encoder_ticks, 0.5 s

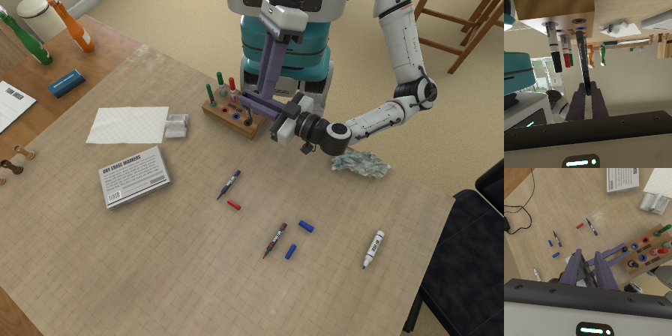R joints 128 5 -92 100 101 -95 -24, 414 16 1142, 45 -14 -88, -81 -47 -34, 29. L joints 44 32 -50 96 134 -67 108, 366 -47 1044, -37 -93 -6, 93 -37 -5, 13. Torso joints 368. Camera 815 112 1598, -41 -16 -90, -23 97 -7
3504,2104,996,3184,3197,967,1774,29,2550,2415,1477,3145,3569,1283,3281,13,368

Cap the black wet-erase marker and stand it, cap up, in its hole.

3380,2144,856,3195,3014,1096,1631,29,2504,2407,1486,3151,3569,1297,3217,0,367
